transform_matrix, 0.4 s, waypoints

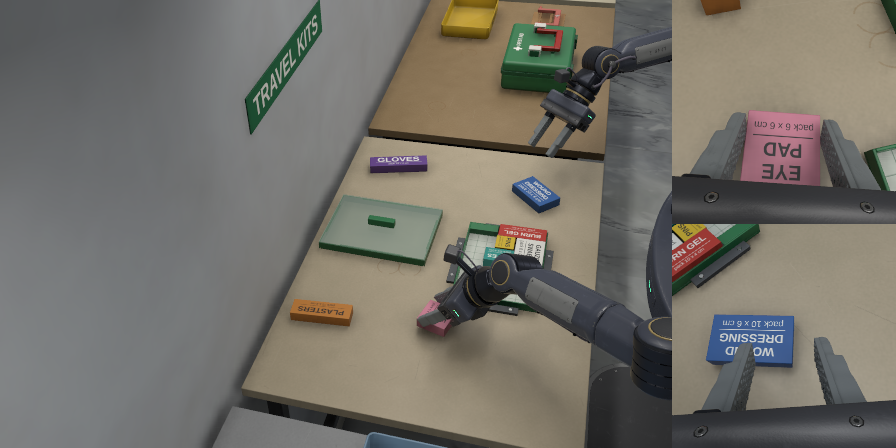R 421 -251 100, 46 54 -70, 77 -64 0, 46. L 577 247 36, 66 -20 -72, -29 -96 0, 57. Base. Camera 398 1289 1117, 25 -73 -63, -96 -28 -6
right matrix: 0.454 0.765 0.456 0.421 0.539 -0.644 0.543 -0.251 0.709 -0.001 -0.705 0.100; gripper: 0.046
left matrix: 0.692 -0.290 0.661 0.577 -0.209 -0.957 -0.201 0.247 0.691 0.001 -0.723 0.036; gripper: 0.057
base: 0.000 0.000 0.000

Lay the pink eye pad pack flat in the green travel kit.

right matrix: 0.454 0.765 0.456 0.421 0.539 -0.644 0.543 -0.251 0.709 0.000 -0.705 0.101
left matrix: 0.705 -0.226 0.672 0.566 -0.162 -0.974 -0.158 0.192 0.691 0.002 -0.723 0.073; gripper: 0.056
